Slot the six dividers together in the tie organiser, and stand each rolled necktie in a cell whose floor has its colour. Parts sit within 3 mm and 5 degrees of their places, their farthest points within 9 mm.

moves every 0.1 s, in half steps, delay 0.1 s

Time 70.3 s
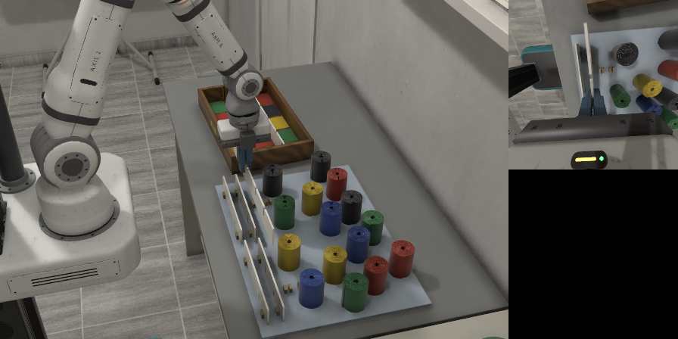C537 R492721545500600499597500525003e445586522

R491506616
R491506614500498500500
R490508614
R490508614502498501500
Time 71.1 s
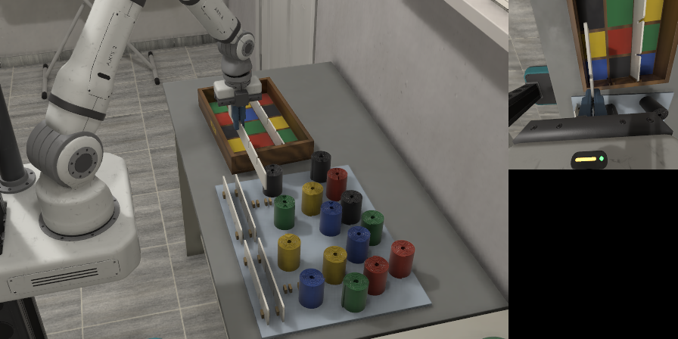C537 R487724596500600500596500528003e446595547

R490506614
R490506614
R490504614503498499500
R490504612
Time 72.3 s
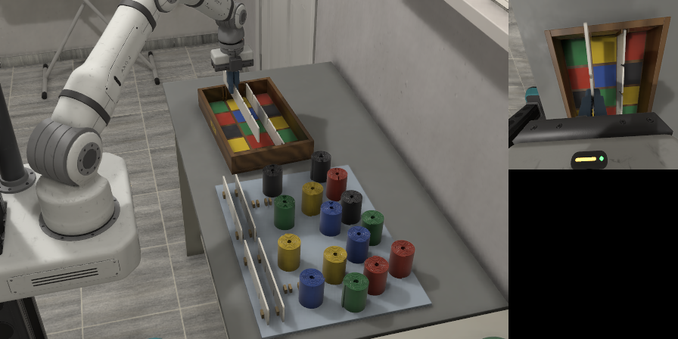C537 R483731650500600500595500530003e446624579

hold
hold
R500508500
R498518499
R498520499500498500500
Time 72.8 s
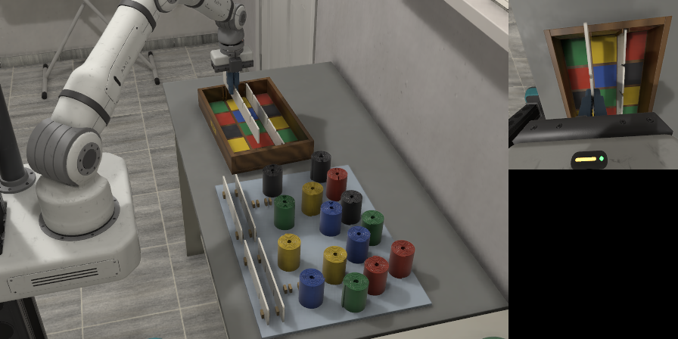C537 R483732650500600500595500530003e446624580

R501516498
R501514498
R500518500
R500524500
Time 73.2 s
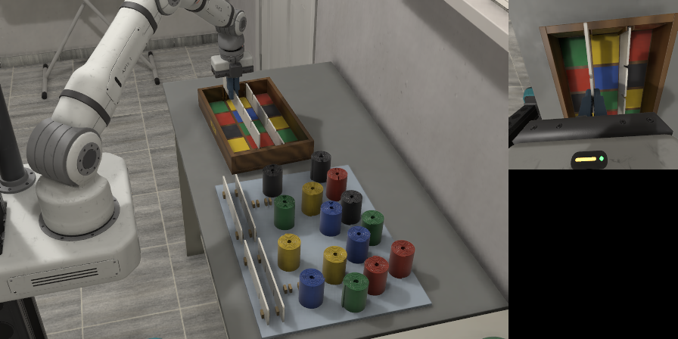C537 R483736650500600500595500531003e446626580

R500532500
R500536500
R500536500
R500534500500500500500
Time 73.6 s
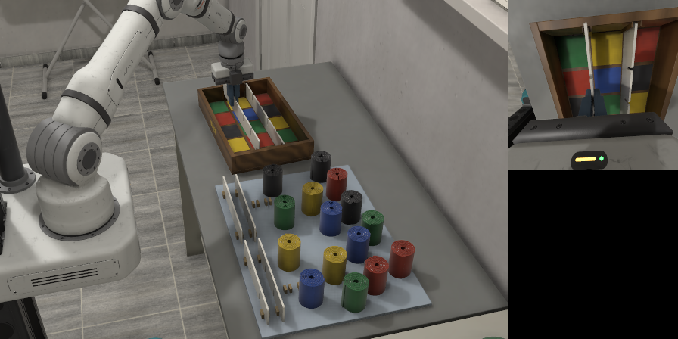C537 R483742650500600500595500531003e447630582

R500530500
R500524500
R500520500
R500518500
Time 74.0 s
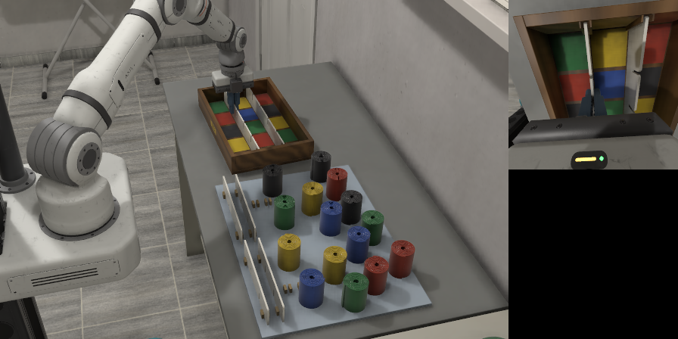C537 R483747650500600500595500531003e448633584

hold
hold
R500512500
R500508500500500500515
R500506500
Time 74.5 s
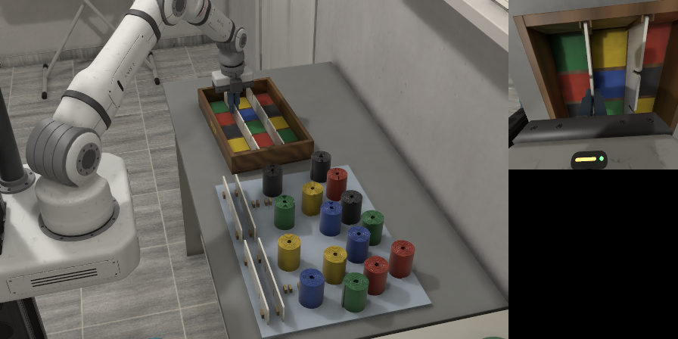C537 R483747650500600500595500531003e448633584

hold
hold
R500494500
R500478500
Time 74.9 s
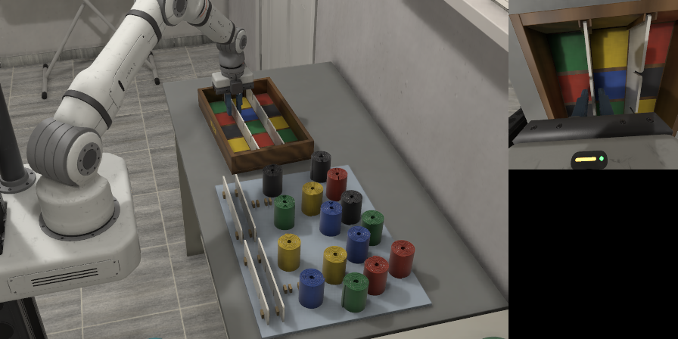C537 R483748650500600500595500531018e448634584

R500458500
R500430496
R500416487
R503420458
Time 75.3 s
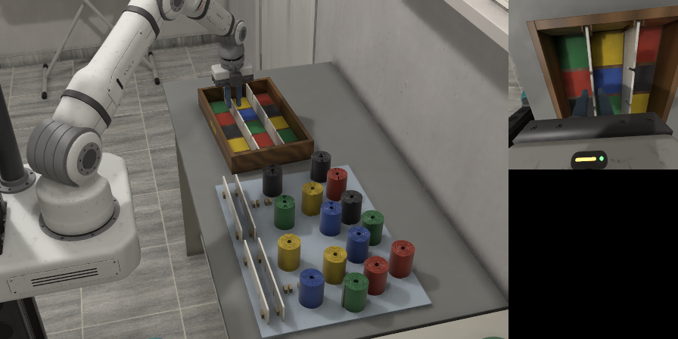C537 R483740650501600500595499531018e447628582

R505438425500502500500
R509466403
R510490393499502502500
R510502388499502502500
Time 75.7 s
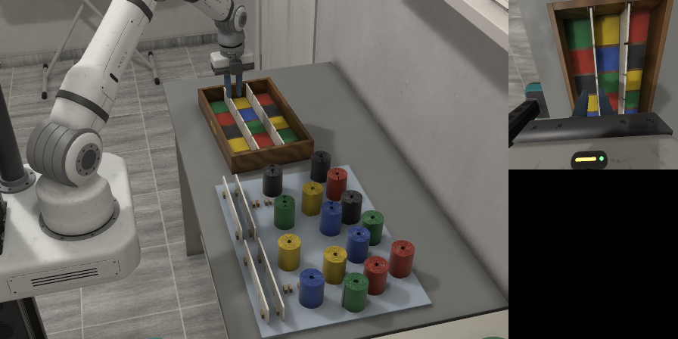C537 R484727636501600501595499530018e445613571

R510504388498504499500
R508506388
R510506388
R510506388499502502500
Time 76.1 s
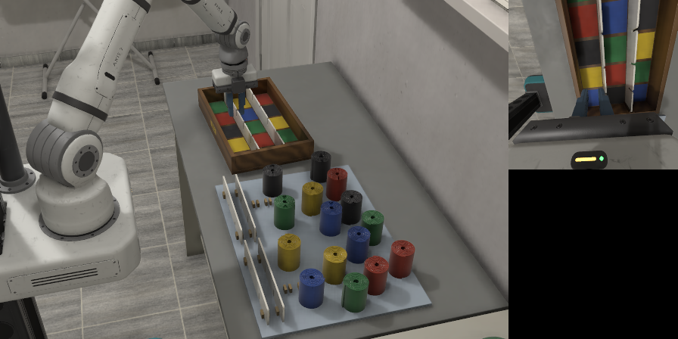C537 R486728612501600500596499528018e446603559

R510506388
R510506388498502499500
R510506388498502499500
R509506390
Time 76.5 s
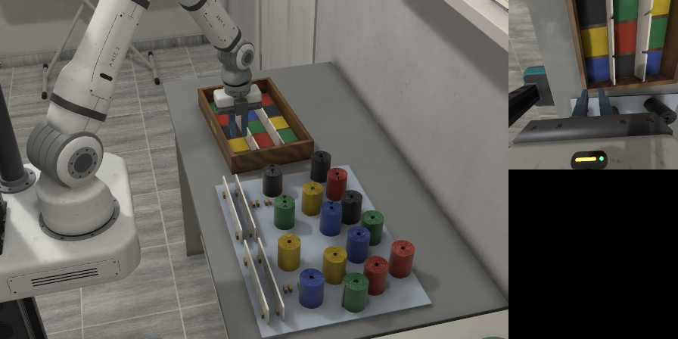C537 R487729592500600500596500527018e448596547

R509506390500504500500
R510506388
R510506388
R509510397498502499500
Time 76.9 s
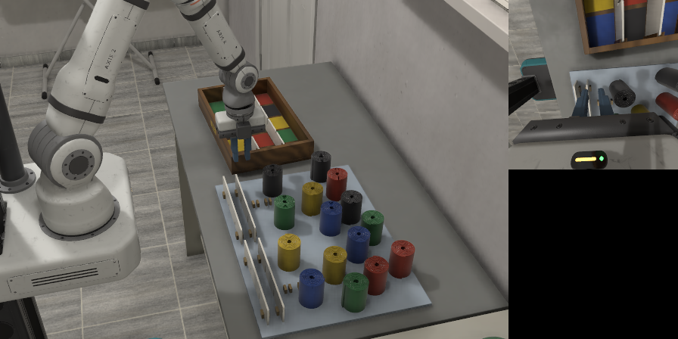C537 R490730565500600501597500524018e450592535

R508512411
R506518438
R504522467
R500518487
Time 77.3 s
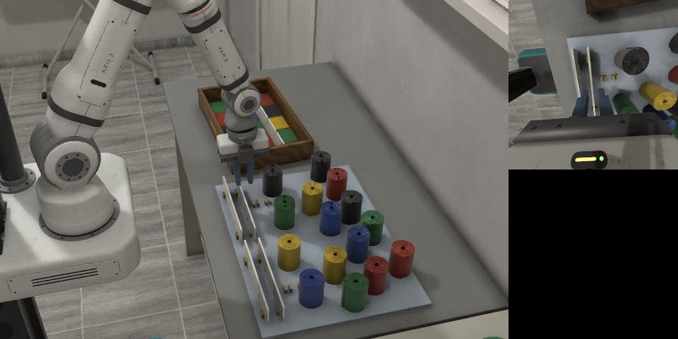C537 R491733546500600501597499524018e453591527

R499510497
R500504500
hold
hold
